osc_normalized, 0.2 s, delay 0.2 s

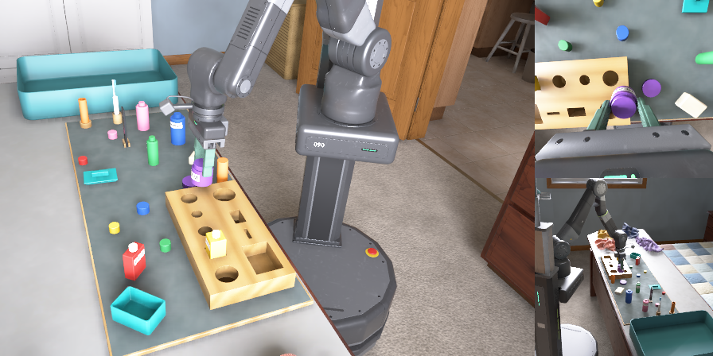R 346 -337 823, 4 -6 -100, -87 -50 0, 47. Base. Camera 1246 -162 1400, -83 -3 -55, -8 99 8

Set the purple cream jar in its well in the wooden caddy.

[0.019, 0.092, -0.043, 0.000, 0.000, 0.000, 0.20, 0.000, 0.000, 0.000]
